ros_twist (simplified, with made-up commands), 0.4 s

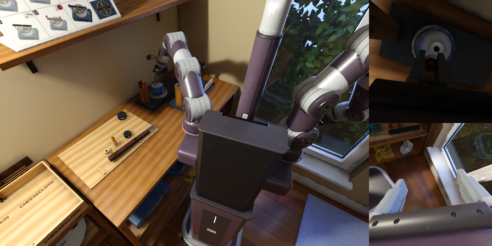R 298 -279 252, 56 38 -73, 80 -46 38, 94. L 451 605 167, 3 37 -93, 100 -6 1, 21. Base. Camera -496 14 848, 65 27 -71, 37 -93 -2

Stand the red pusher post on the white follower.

right_twist: {linear: {x: 0.000, y: 0.000, z: 0.000}, angular: {x: 0.00, y: 0.00, z: 0.00}}
right_gripper: {position: 0.094}
left_twist: {linear: {x: 0.015, y: 0.027, z: -0.006}, angular: {x: 0.00, y: 0.00, z: 0.00}}
left_gripper: {position: 0.000}
cmd_vel: {linear: {x: 0.000, y: 0.000}, angular: {z: 0.000}}
